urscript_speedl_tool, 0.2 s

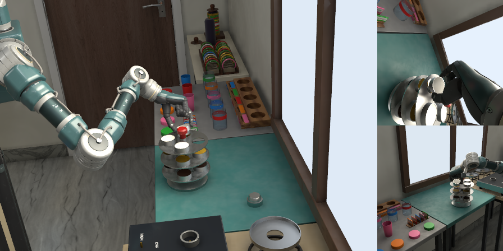R -86 761 1490, 26 88 -40, 91 -8 41, 28, tips 15 17 125, 15 75 125, 7 45 62, -10 43 56, -22 41 51. Base. Camera 1745, -4 46 89, 100 9 0

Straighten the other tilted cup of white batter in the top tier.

speedl(in_tool([-0.002, 0.001, 0.008, 0.19, 0.47, 0.13]), a=5)
rq_move(220)
set_thumb([0.000, 0.000, 0.000])
set_index([0.000, 0.000, 0.000])
set_middle([0.000, 0.000, 0.000])
set_ring([0.000, 0.000, 0.000])
set_little([0.000, 0.000, 0.000])
set_base([0.000, 0.000, 0.00])
